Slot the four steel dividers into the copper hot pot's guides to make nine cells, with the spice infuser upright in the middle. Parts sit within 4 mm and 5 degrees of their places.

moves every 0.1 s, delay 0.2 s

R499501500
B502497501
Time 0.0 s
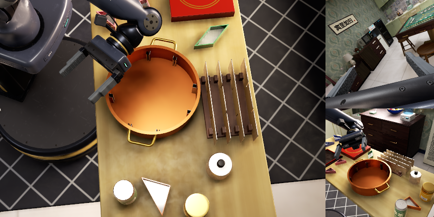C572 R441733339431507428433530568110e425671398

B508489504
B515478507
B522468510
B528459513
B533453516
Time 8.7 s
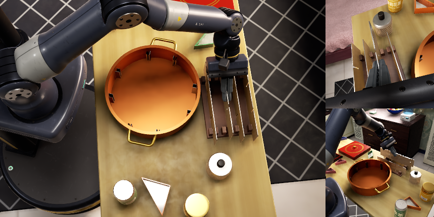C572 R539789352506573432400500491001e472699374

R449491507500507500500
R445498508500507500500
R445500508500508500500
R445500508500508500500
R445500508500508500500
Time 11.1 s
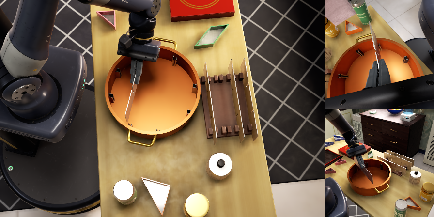C572 R473785363485573433402500522001e441673379

R501519499
R500519499
R499519500
R499519500
R499521499
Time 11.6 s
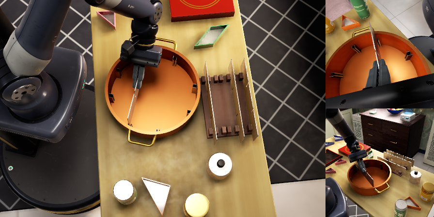C572 R474795363485573433402500522001e448679383

R499523499
R499524500
R499520500
R499515499
R499507499
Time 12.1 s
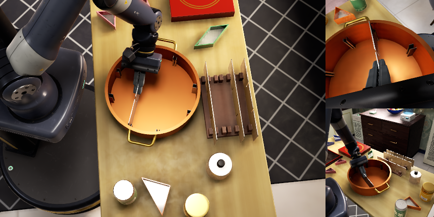C572 R473806363485573433402500522001e456687387

hold
hold
R499507499500499500520
hold
R499505498500500501500
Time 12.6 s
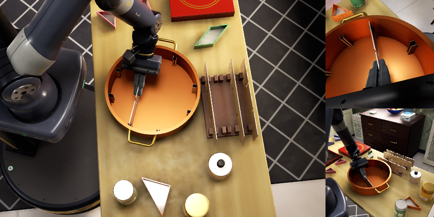C572 R473809363485573433402500522001e457689388

hold
hold
hold
hold
hold
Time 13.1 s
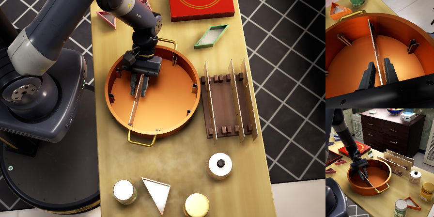C572 R473810363485573433402500522021e458690388

hold
R500488499
R501474499
R506463499500499500500
R514459498
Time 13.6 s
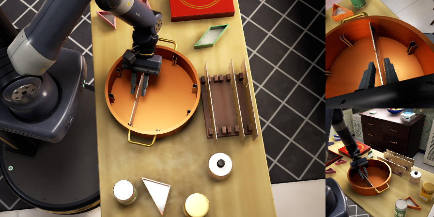C572 R474806363485573434402500522021e457688388

R530468496500497500500
R543482495499495500500
R552492494499495500500
R553497494500495500500
R552499494500494500500
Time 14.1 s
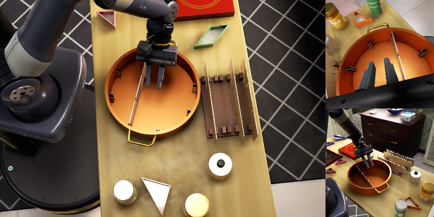C572 R489790361489573433401500516021e451680380

R553498494499494499500
R553498494499494499500
R553499494500494500500
R553499494500494499500
R552498494500494499500
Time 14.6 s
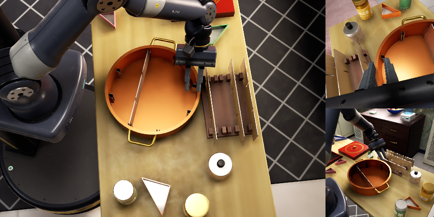C572 R518789358495572431400499506021e462689378

R551498494500494499500
R552499495499494499500
R549499495499494500500
R546499495500494500500
R535499496500496499500
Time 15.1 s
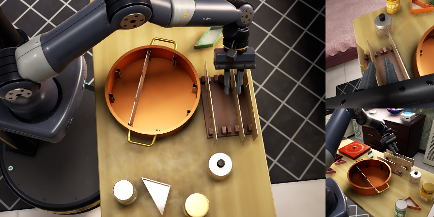C572 R547787355503572431400500496021e474703376

R523499497500497499500
R511500499
hold
hold
R499500500
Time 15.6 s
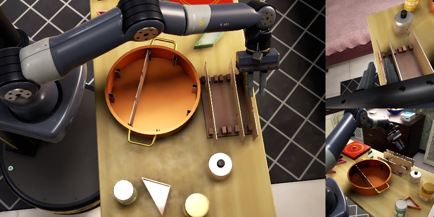C572 R561787353506572431400500490021e480715375

hold
R499502500
R499510499
R499520499
R500527500
R500529500
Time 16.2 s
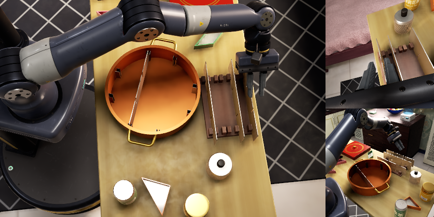C572 R561789354507572431400500490021e481716375

R499529500
R499525499
R499520499
R499514499
R499507500
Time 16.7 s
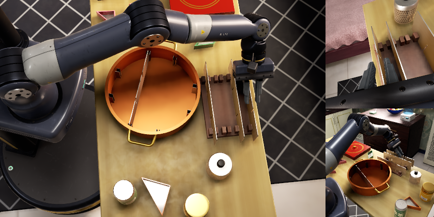C572 R561804354507572431400500490021e484725376

hold
hold
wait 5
R499500499500500500478
hold
hold
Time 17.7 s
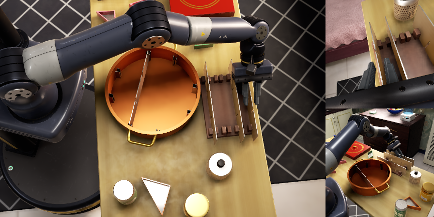C572 R561807354507572431400500490021e484727376

R499500500
hold
hold
hold
hold
R499488499
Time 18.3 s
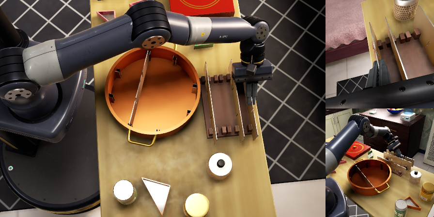C572 R561806354507572431400500490001e484727376

R499474500
R499460500
R497453500
R487455500500502500500
R474462501500504500500
R460477502500505500500
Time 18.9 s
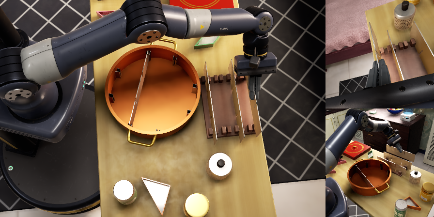C572 R561792354507572431401500490001e481718376

R450490502500507500500
R445497502500508500500
R446499502500508500500
R445500502500508500500
R445500502500508500500
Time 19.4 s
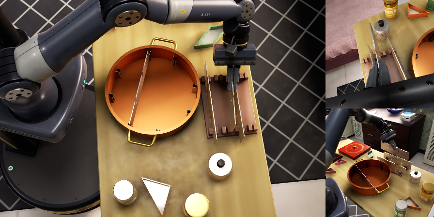C572 R539781355500572431400500500001e470697376

R446500502500507500500
R446501502500507500500
R449503502500508500500
R454504503500507500500
R466506502500505501500
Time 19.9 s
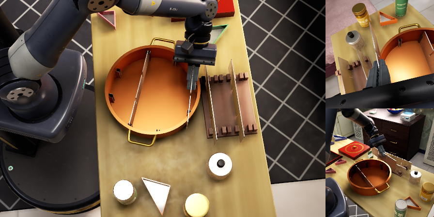C572 R510781357491572431401500513001e457683376

R478508501500504501500
R489506500
hold
hold
hold
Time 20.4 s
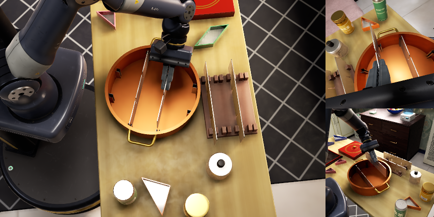C572 R495784358485572432402500522001e453680377

hold
hold
R500501499
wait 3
R499509500
R499517500
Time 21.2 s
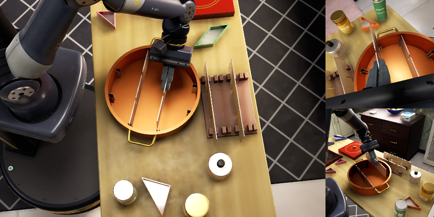C572 R495784358484572432402500522001e453680377

R500520500
R500518500
R499517500
R499517499
R499518499
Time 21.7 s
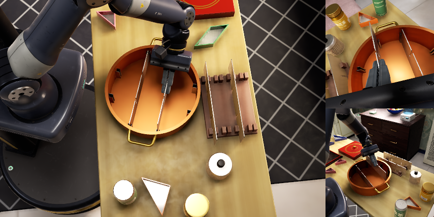C572 R495792358484572432402500522001e457684379

R499520499
R499523500
R499523500
R499519500
R499513500
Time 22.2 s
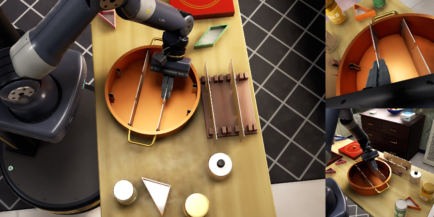C572 R495803358484572432402500522001e463691381

R499506500
R499502499
hold
hold
R499501499500499500520
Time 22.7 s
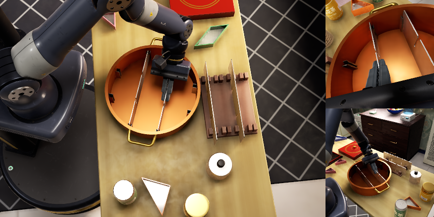C572 R495808358485572432402500522001e466694382

hold
hold
hold
hold
hold
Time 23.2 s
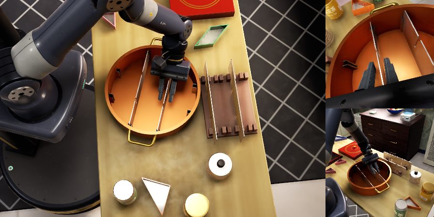C572 R495808358485572432402500521021e465694382

hold
R499486500
R501471499
R511462497500497499500
R525461494500494500500
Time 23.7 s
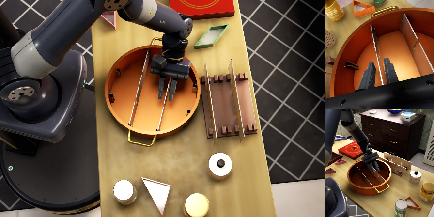C572 R495804358485572432402500521021e464693382

R540470492501490500500
R551483489501487500500
R553491488501486500500
R552493489501486500500
R540496492501489499500
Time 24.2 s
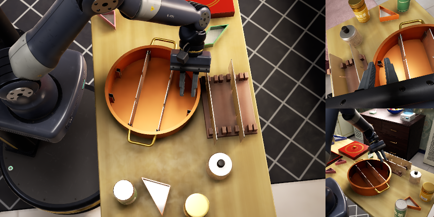C572 R514789354496573432400500505021e460686376

R527498495501492499500
R513499497
hold
R499501499
hold
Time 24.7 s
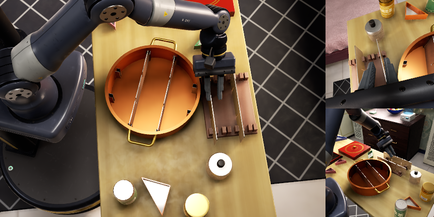C572 R530786351506574433400500490021e465690373

R499502499
R499511500
R499521500
R499527500
R500531500
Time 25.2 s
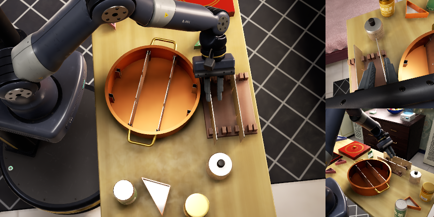C572 R530789351507574433400500490021e465691373

R500529500
R499526499
R498520499
R499515499
R499508500
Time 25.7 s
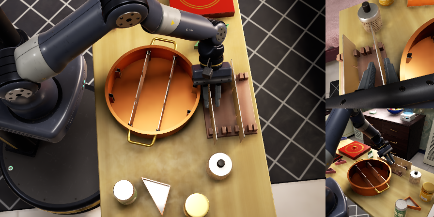C572 R530804351506574433400500490021e472699375

hold
hold
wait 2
R499500499500500500478
hold
hold
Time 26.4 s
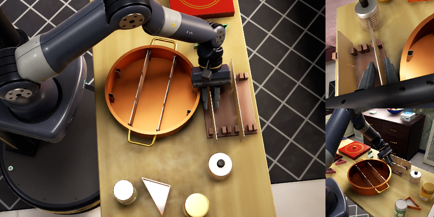C572 R530807351507574433400500490021e473702376

hold
hold
hold
R499488500
R500473500
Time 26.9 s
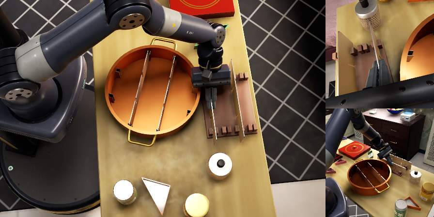C572 R530807351507574433400500490001e473702376

R500460500
R498453499500499500500
R493454499500495500500
R487463499500490500500
R482478500500485500500
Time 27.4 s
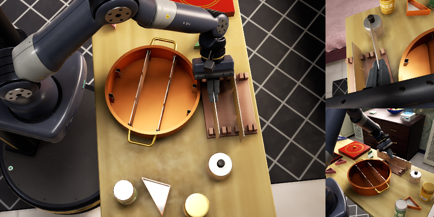C572 R530789351508574433401500488001e467692374

R479491500500482500500
R478499500500482500500
R477500500500482500500
R478500500500482500500
R478500500500482500500
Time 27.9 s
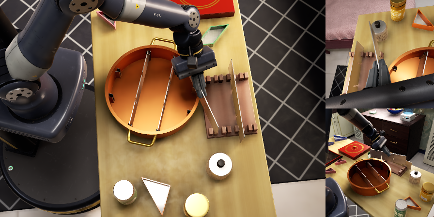C572 R520781351527574438409500459001e452678371

R477500500500482500500
R477500500500482501500
R477500500500482501500
R477500500501482500500
R477500501501482500500
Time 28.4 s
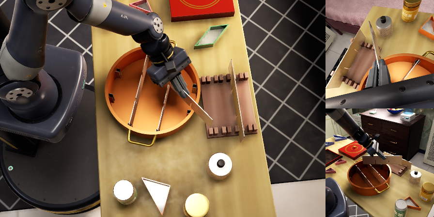C572 R508781351547574451428499431001e439669367

R477500501500482500500
R477501501500481500500
R476502501500481500500
R477503500500483500500
R479505500500484500500
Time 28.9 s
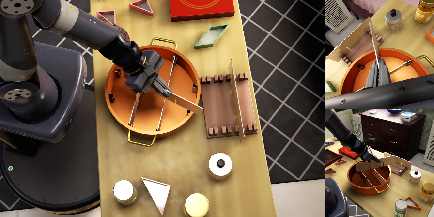C572 R496781352561574471456500410001e427663362

R484508500500487500500
R490510500500492500500
R495508500500496500500
hold
hold
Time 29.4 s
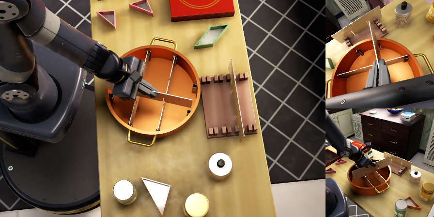C572 R487784353566574485478500403001e422662358

hold
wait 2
R500503499
hold
hold
R499501498
